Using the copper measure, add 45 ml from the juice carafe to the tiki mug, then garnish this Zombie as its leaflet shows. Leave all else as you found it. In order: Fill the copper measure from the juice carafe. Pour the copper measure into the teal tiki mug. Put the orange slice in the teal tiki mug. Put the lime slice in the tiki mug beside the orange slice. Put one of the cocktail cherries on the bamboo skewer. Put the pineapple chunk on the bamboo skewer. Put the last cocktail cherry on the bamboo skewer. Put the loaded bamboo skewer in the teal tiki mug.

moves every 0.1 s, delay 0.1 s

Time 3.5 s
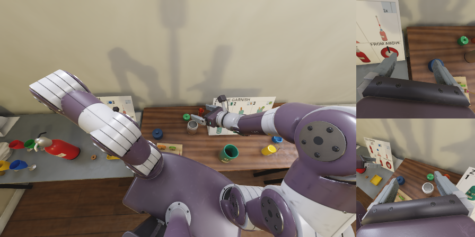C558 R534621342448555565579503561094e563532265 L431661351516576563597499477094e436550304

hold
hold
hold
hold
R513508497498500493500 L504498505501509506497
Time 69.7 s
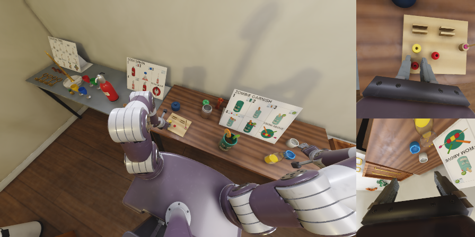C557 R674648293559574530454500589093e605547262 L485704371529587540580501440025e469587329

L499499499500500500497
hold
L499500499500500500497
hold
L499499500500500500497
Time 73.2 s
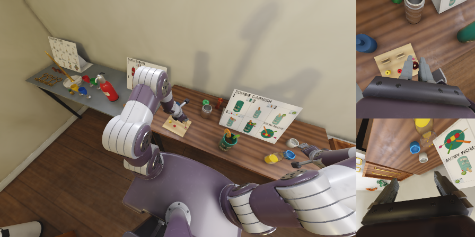C557 R674648293559575530454500589093e605547262 L519669363543587524548501412019e485557321

L504500502
L504500502
L504499502500500499500
L504498502
L504499502
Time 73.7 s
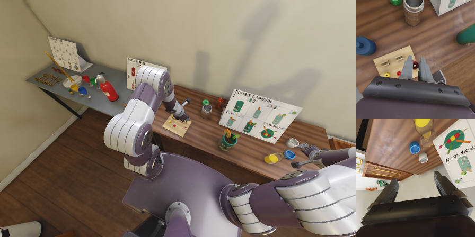C557 R674648293559575531454500589093e605547262 L522670364543587524548500412019e487557322

L502502501
L500505500
L499505499
L498505499
L498505499
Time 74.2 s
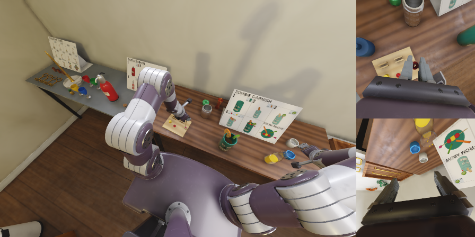C558 R674648293559575531454500589093e605547262 L523671365544587523548500412019e487559323

L499504499
L499502500
hold
hold
L499501499
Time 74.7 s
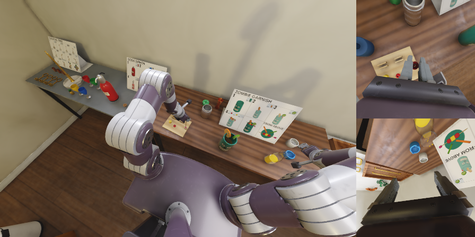C557 R674648293559575531454500589093e605547262 L523673365544587524548500412019e487561324

L499509499
L499518499
L499528499
L499534499
L499535499
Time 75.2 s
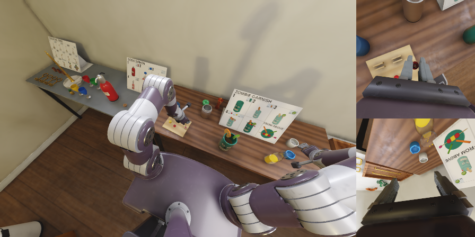C557 R674648293559575531454500589093e605547262 L523683365544587523547500412019e488567326

L499533499
L498526499
L498519499501500500515
L498510499
L499503499
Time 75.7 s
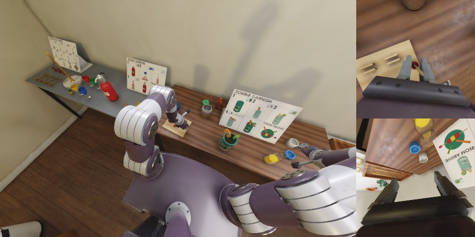C558 R674648293559575531454500589093e605547262 L523697365544587523547500412034e489581329

hold
hold
hold
hold
hold
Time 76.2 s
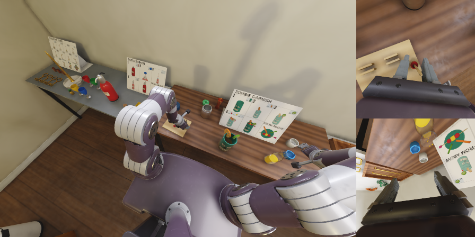C557 R674648293559575531454500589093e605547262 L523697365543587524547500412034e489582328

L499499500
hold
hold
hold
L489493495
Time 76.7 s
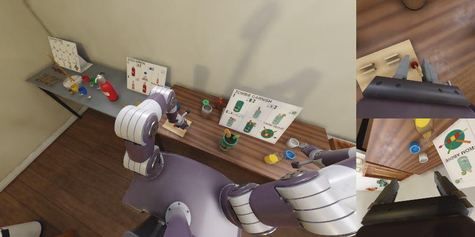C557 R674648293559575531454500589093e605547262 L523697365543587524547500412034e489582328

L479488493500499499500
L471489500501498498500
L467494511502497496500
L466497518502496495500
L467499521502496495500
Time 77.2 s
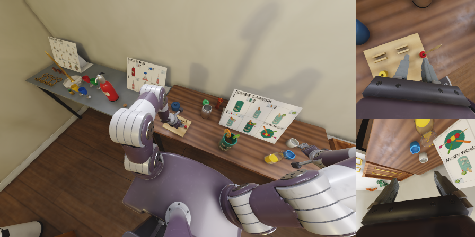C557 R674648293559574531454500589093e605547262 L511693367546585527550500414034e481579329

L466499523503495496500
L464499524504495496500
L468499521504496496500
L474499516503496496500
L484499510
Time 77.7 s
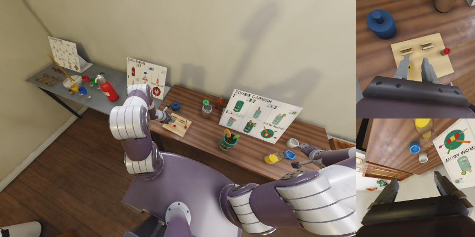C558 R674648293559574531454500589093e605547262 L494693378551579535556500417034e468583334

L494499503
hold
hold
hold
hold
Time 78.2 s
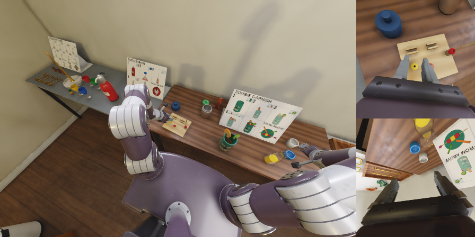C558 R674648293559574531454500589093e605547262 L491693380551578536558500418034e465584334

L500506499
L501513498
L501517497
L500518497
L499516498
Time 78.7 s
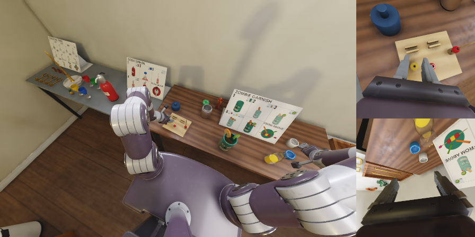C558 R674648293559575530454500589093e605547262 L492699380551578536558500418034e465588335

L499511499
L499505499
hold
hold
L500499499500500500497
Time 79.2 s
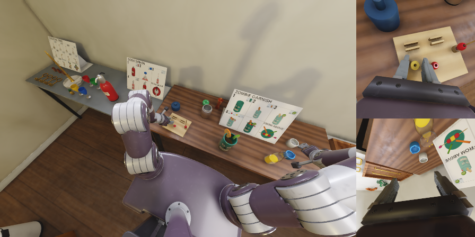C558 R674648293559574531454500589093e605547262 L492703379551578536558500418034e465593336

hold
L499500500500500500497
hold
L499499499500500500497
hold
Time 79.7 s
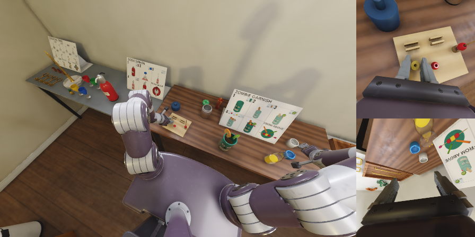C558 R674648293559574530454500589093e605547262 L492703379551578536558500418025e465593336

L500499499500500500497
hold
L500499500500500500497
hold
L499500499
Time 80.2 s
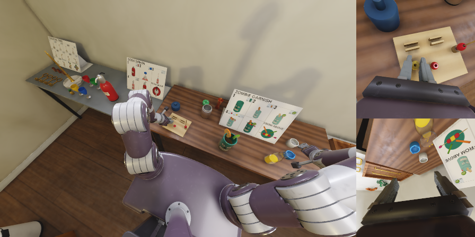C558 R674648293559574531454500589093e605547262 L492703379551578536558500418022e465593336

hold
hold
hold
L501486499500501500500
L503471497500504500500
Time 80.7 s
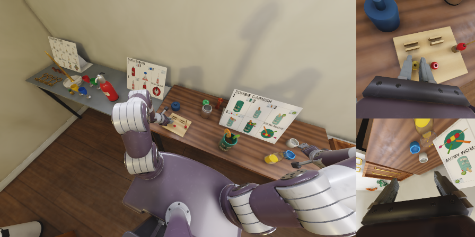C558 R674648293559574530454500589093e605547262 L492703379551578536558500418022e465593336

L511458493501514500500
L519453487500523499500
L524452483499526499500
L528454480499524500500
L534463477499517500500
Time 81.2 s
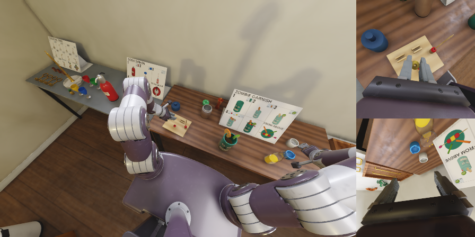C557 R674648293559574530454500589093e605547262 L500681374559578519530501405022e467575334

L538471476499510499500
L535480477
L528486482
L515492490
L505496496
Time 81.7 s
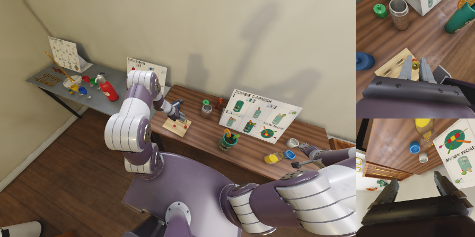C557 R674648293559574530454500589093e605547262 L517669364561578512519500402022e477563327

hold
hold
hold
L501499499
L504500500
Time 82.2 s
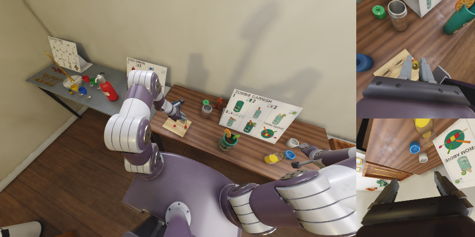C558 R674648293559574530454500589093e605547262 L517669363561578511518500402022e478562326

L505500500
L505499500
L505499500
L505499500
L505500500
